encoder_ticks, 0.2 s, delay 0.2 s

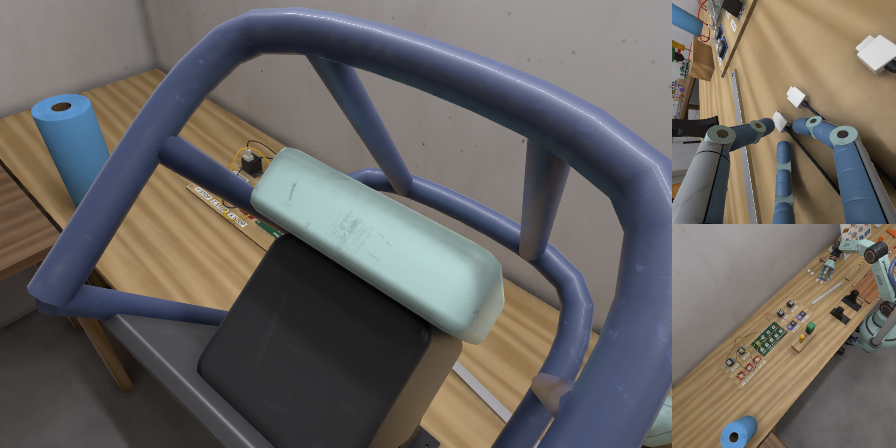R joints 16 39 78 47 87 43, 504 29 880, -16 78 -60, 13 -59 -80, 25, tips 0 -21 146, 18 10 146, -17 10 146. Torso joints 153. Base. Camera -99 135 1679, 56 47 -69, 67 -74 4
2235,2487,2938,2588,3040,2536,25,0,-21,146,18,10,146,-17,10,146,153,0,0,2048

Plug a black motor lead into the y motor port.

2231,2480,2947,2590,3036,2537,35,0,-23,146,20,12,146,-24,15,146,153,0,0,2048
